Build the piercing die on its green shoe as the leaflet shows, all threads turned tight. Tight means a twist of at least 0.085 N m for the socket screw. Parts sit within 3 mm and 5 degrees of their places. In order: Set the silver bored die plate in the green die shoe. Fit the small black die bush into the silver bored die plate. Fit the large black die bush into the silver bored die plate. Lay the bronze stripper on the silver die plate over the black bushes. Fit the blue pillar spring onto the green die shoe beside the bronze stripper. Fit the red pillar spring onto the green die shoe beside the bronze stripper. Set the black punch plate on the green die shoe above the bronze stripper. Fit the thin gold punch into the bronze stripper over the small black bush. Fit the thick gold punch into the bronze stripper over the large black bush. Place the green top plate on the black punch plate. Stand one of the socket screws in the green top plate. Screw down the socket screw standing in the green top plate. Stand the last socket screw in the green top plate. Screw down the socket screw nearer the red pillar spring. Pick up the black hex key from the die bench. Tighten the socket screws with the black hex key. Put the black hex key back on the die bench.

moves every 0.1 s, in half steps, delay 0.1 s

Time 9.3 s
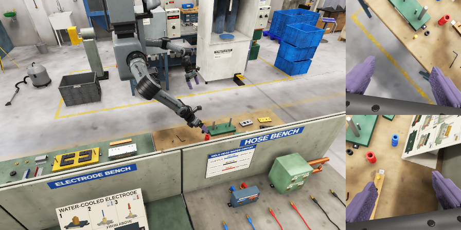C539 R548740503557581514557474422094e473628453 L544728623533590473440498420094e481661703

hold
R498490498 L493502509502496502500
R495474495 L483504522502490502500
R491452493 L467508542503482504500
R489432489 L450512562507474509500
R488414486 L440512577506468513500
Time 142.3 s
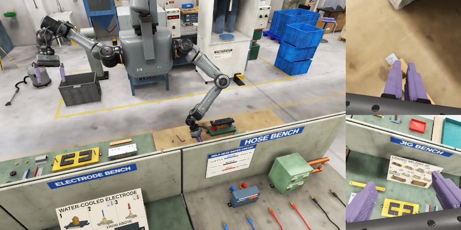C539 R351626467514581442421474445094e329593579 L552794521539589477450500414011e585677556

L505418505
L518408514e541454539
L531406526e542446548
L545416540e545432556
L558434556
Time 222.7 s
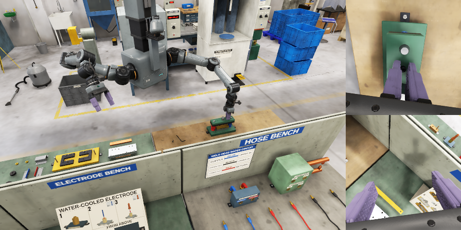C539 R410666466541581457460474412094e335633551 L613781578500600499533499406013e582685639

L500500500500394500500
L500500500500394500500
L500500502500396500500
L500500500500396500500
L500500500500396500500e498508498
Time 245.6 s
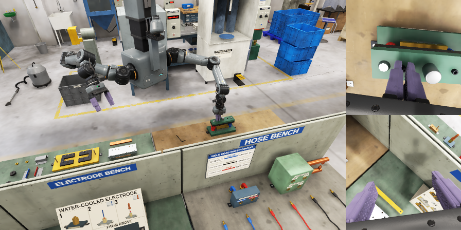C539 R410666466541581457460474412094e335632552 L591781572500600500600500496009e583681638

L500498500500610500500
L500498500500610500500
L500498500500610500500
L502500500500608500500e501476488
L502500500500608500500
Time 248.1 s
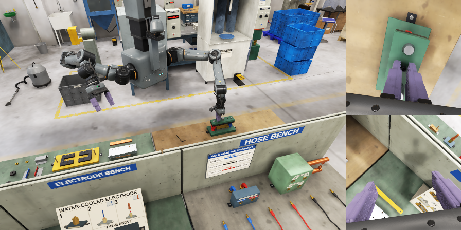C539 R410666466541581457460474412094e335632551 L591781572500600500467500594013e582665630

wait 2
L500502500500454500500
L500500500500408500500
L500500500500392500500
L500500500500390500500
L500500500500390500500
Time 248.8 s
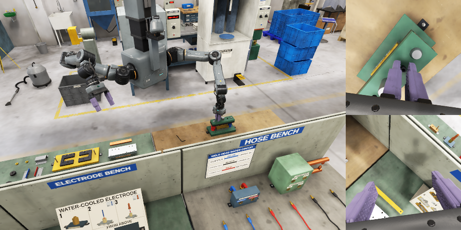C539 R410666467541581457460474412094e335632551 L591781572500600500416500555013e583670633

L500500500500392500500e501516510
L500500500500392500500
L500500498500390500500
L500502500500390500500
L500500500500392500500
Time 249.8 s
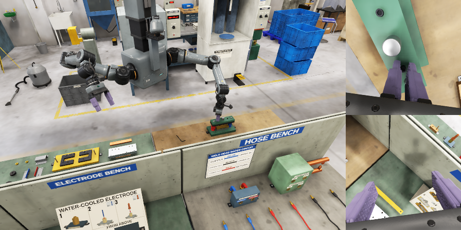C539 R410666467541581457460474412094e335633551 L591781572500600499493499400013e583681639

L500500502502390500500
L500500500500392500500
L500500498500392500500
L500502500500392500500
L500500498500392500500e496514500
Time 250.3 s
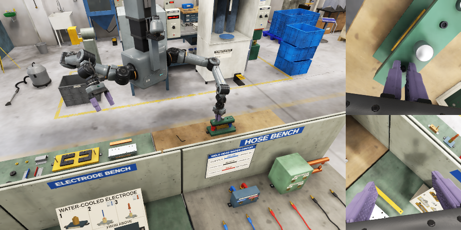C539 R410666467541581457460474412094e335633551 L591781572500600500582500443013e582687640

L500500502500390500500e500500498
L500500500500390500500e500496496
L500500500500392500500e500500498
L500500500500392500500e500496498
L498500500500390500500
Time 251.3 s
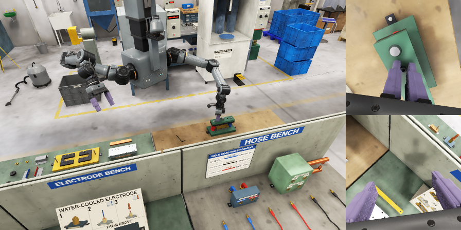C539 R410666466541581457460474412094e335633551 L591781572500600501517499599013e581690640

hold
L500500500500500500487
hold
hold
hold
hold
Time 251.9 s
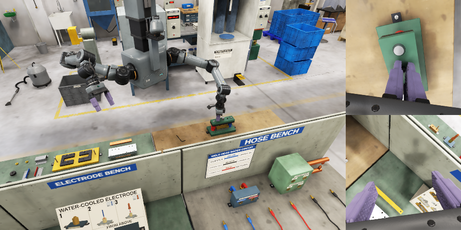C539 R410666466541581457460474412094e335633551 L591781572500600501512499599009e581690640

hold
hold
hold
L500500500500546500500
L500500500500594500500
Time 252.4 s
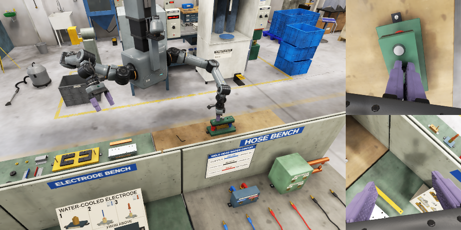C539 R410666466541581457460474412094e335633551 L591781572500600501526499597009e581689640

L500500500500608500500
L500500500500608500500e504480497
L500500500500610500500
L500500500500608500500
L500500500500608500500
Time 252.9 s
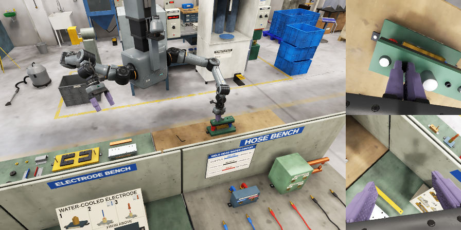C539 R410666466541581457460474412094e335633551 L591781572500600500596500527009e582685640

L500500500500610500500e503480494
L500500500500610500500
L500500500500608500500
L500500500500608500500
L500500500500608500500e503476490
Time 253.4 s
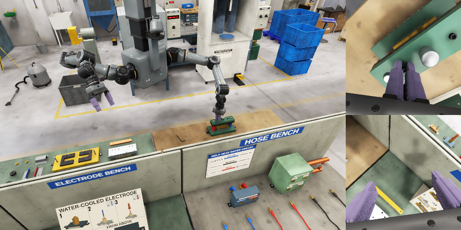C539 R410666467541581457460474412094e335632551 L591781572500600500572500431009e583681638

L500500500500610500500
L500500500500610500500
L500500500500608500500
L500498500500608500500
L500500500500608500500e499472490
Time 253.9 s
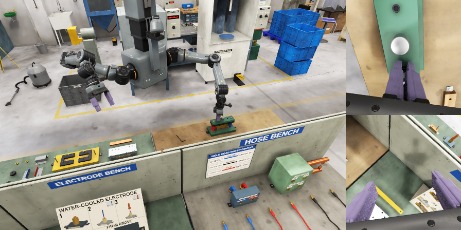C539 R410666466541581457460474412094e335632551 L591781572500600500477500403009e583675636

L500500500500610500500
L500500500500610498500
L500500500500608500500
L500500500500610500500
L500498500500610500500
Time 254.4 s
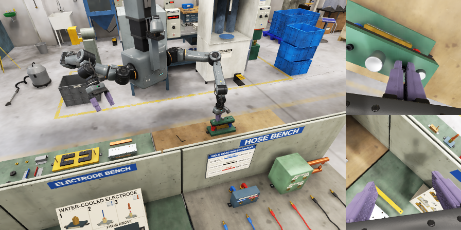C539 R410666466541581457460474412094e335632551 L591781572500600500404500471009e583669633

L500498500500608500500e499490494
L500500500500608500500e500502500
L500500500500610500500e500502500
L500500500500610500500e500502500
L500500500500608500500
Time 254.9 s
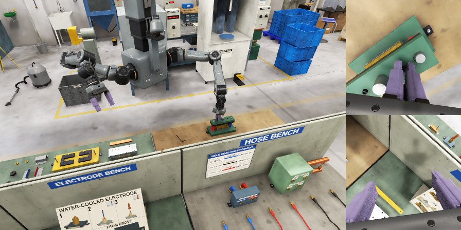C539 R410666466541581457460474412094e335632551 L591781572500600500427500568009e583668632

L500498500500600500510
L500498500500564500504
hold
hold
hold
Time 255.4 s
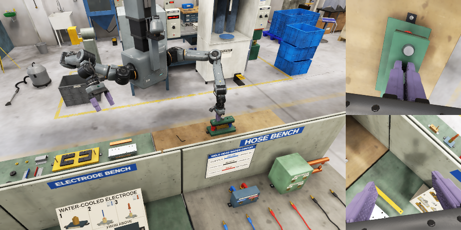C539 R410666466541581457460474412094e335632551 L591781572500600500467500594013e582665630

hold
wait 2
L500502500500454500500
L500502500500408500500
L500500500500392500500
L500500500500392500500
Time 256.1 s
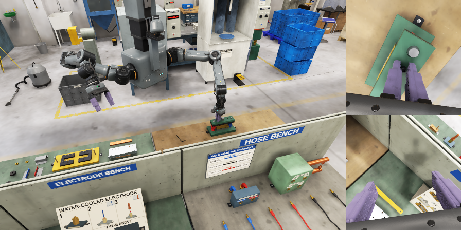C539 R410666467541581457460474412094e335633551 L591781572500600500429500571013e583669633

L500500500500390500500
L500500500500390500500
L500500500500392500500
L500500500500392500500e501518508
L500500500500392500500
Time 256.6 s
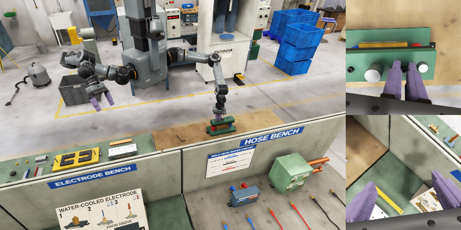C539 R410666466541581457460474412094e335633551 L591781572500600500403500475013e583676636

L500500500500390500500
L500500500500390500500
L500502500500392500500e498514504
L500500500500392500500
L500500498500392500500
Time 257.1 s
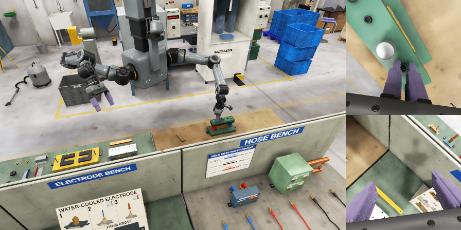C539 R410666467541581457460474412094e335632551 L591781572500600500472500404013e583680638

L500502502500390500500
L500500500500390500500
L500500500500392500500
L500500498500392500500e498512500
L500500500500390500500
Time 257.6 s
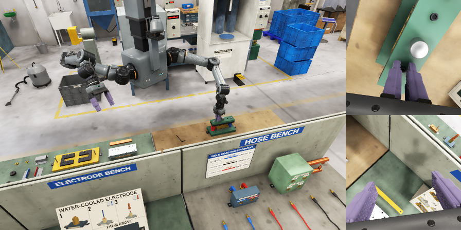C539 R410666466541581457460474412094e335633551 L591781572500600499569499427013e582686640

L500500500500390500500
L500500502500392500500e500500498
L500500500500392500500
L500498498500392500500e500498496
L498502502500390502500e500498498
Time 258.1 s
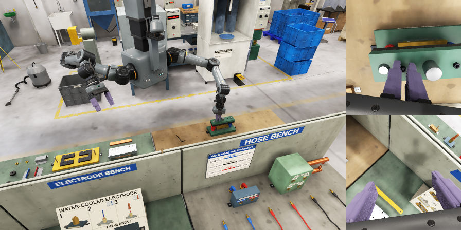C539 R410666466541581457460474412094e335633551 L591781572501600500597499523013e582687640

L500500500500392500500
L500500500500390500500
L498500500500390500500
L500500500500400500500e498510502
L500500500500438500500
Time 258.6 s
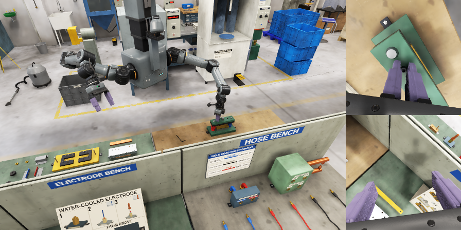C539 R410666467541581457460474412094e335633551 L591781573500600501530499595013e581690640

L502500500500478500500
hold
L500500500500500500487
hold
hold
hold
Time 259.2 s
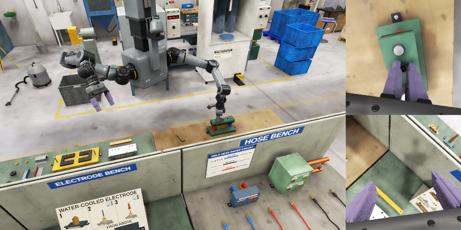C539 R410666466541581457460474412094e335633551 L591781573500600501512499599013e581690640

hold
hold
hold
hold
L500500500500546500500
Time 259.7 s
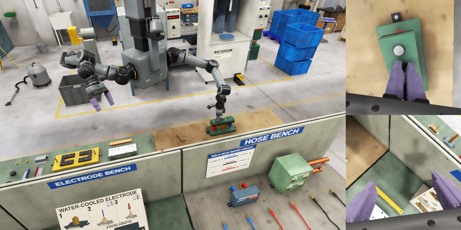C539 R410666466541581457460474412094e335633551 L591781572500600501512499599009e581690640

L500500500500592500500
L500500500500608500500
L500500500500610500500e504480497
L500500500500608500500
L500500500500608500500
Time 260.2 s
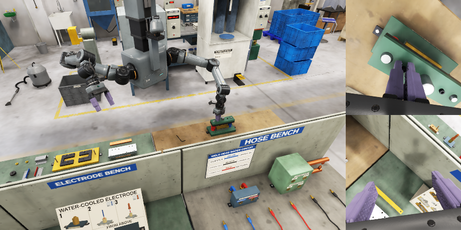C539 R410666466541581457460474412094e335632551 L591781572500600500589500546009e582686640

L500500500500610500500
L500500500500608500500
L500500500500608500500e505476493
L500500500500610500500
L500500500500610500500
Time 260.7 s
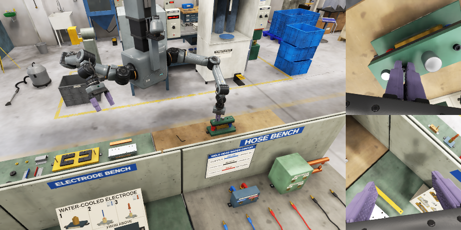C539 R410666466541581457460474412094e335633551 L591781572500600500585500447009e583681639

L500500500500608500500
L500500500500608500500
L500500500500610500500e501476488
L500500500500610500500
L500500500500608498500
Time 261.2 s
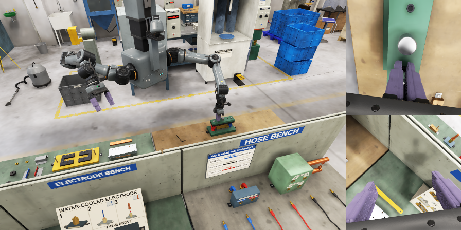C539 R410666466541581457460474412094e335632551 L591781572500600500497499400009e583676637

L500500500500608498500
L500500500500608500500
L500500500500608500500e500474486
L500500500500610500500
L500500500500610500500
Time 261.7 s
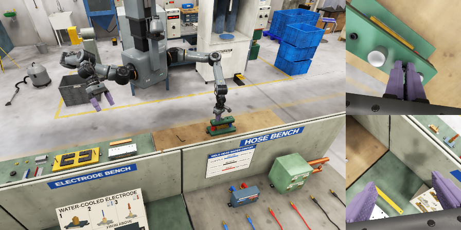C539 R410666466541581457460474412094e335633551 L591781573500600500412499452009e583670633

L500500500500608500500
L500500500500608500500e499492494
L500500500500608500500e500500498
L500500500500610500500e500500498
L500500500500610500500e500500498
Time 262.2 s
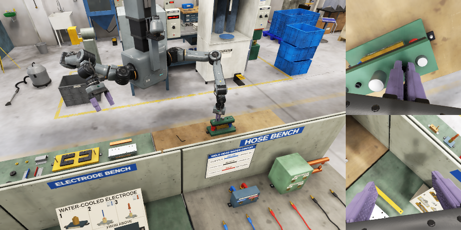C539 R410666466541581457460474412094e335632551 L591781573500600500414500551009e583668632

L500500500500610500500
L500500500500600500510
L500500500500562500504
L500500500500522500500
hold
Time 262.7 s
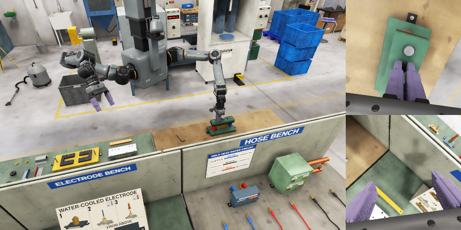C539 R410666466541581457460474412094e335632551 L591781573500600500467500594009e582665630

hold
hold
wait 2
L500500500500454500500
L500500500500408500500
L500500500500392500500
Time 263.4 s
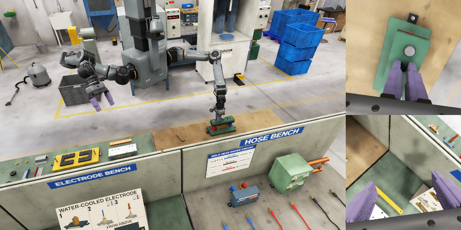C539 R410666466541581457460474412094e335632551 L591781572500600500445500584013e583668632

L500500500500392500500
L500500500500392500500
L500500500500390500500
L500500500500390500500
L500500500500392500500
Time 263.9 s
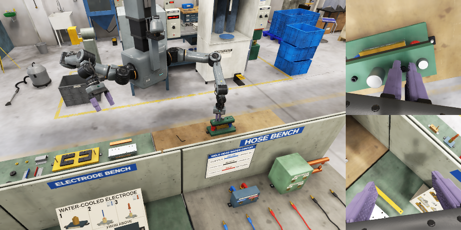C539 R410666466541581457460474412094e335632551 L591781572499600500400499495013e583675636

L500500500500392500500
L500502500500392500500
L500502500500392500500e500516504
L500500500500390500500
L500498500500390500500
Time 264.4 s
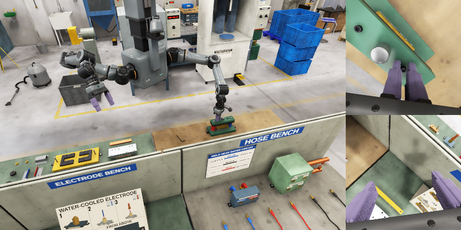C539 R410666467541581457460474412094e335633551 L591781572500600499453499412013e583680638

L500500500502390500500
L500502500502392500500
L500500498500392500500
L500500500500392500500e498512504
L500500500500392500500
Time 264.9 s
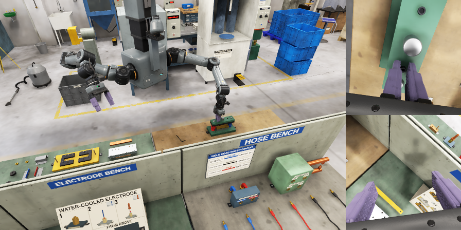C539 R410666466541581457460474412094e335633551 L591781572500600500552500415013e582685640

L500500500500390500500
L500502502500390500500e498512502
L500500500500392500500e500498498
L500498498500392500500
L498500500500392500500e500500498
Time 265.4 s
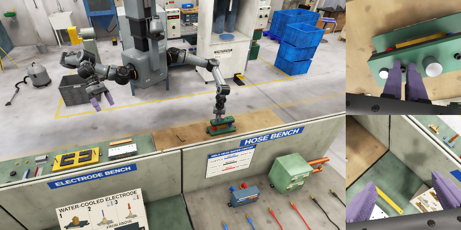C539 R410666466541581457460474412094e335633551 L591781572500600500600500502013e581688640

L498502502500392500500e500498498
L500498500500390500500e500500498
L500500500500390500500e500498498
L500500500500392500500
L500500500500400500500
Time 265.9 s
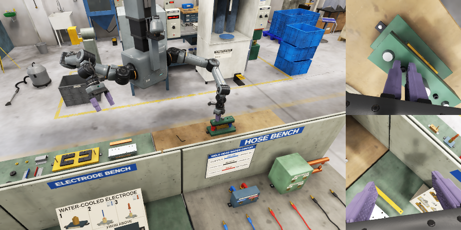C539 R410666466541581457460474412094e335632551 L591781572500600500549499587013e581688640

L500502500500436500500
hold
hold
L500500500500500500487
hold
hold
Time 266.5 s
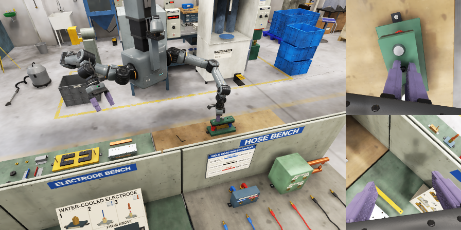C539 R410666466541581457460474412094e335633551 L591781573500600501512499599013e581689640

hold
hold
hold
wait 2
L500500500500546500500e504486499
L500500500500592500500
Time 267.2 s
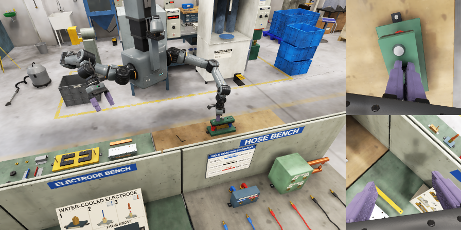C539 R410666466541581457460474412094e335633551 L591781572500600500526500597009e581688640

L500500500500608500500
L500500500500608500500
L500500500500610500500e505476495
L500500500500610500500
L500500500500608500500
